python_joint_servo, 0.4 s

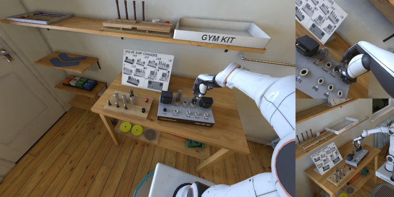R joints 3 -3 118 17 34 -45, 604 46 165, 4 3 -100, 96 26 5, 19, tips 22 47 176, 34 87 178, 9 88 178, -14 61 79, -31 60 73. Torso joints 434. Base. Head 19 47. Camera 16 182 680, 64 22 -73, 32 -95 0
arm.servo_j([0.045, -0.047, 2.060, 0.302, 0.586, -0.784])
arm.gripper.move(0.019)
arm.move_thumb(0.022, 0.047, 0.176)
arm.move_index(0.034, 0.087, 0.178)
arm.move_middle(0.009, 0.088, 0.178)
arm.move_ring(-0.014, 0.061, 0.079)
arm.move_little(-0.031, 0.060, 0.073)
torso.move(0.434)
base.move(0.000, 0.000, 0.000)
head.move(0.329, 0.824)

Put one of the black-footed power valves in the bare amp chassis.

arm.servo_j([0.046, -0.028, 2.085, 0.353, 0.541, -0.816])
arm.gripper.move(0.004)
arm.move_thumb(0.025, 0.080, 0.163)
arm.move_index(0.031, 0.069, 0.172)
arm.move_middle(0.008, 0.071, 0.170)
arm.move_little(-0.030, 0.059, 0.073)
head.move(0.328, 0.824)
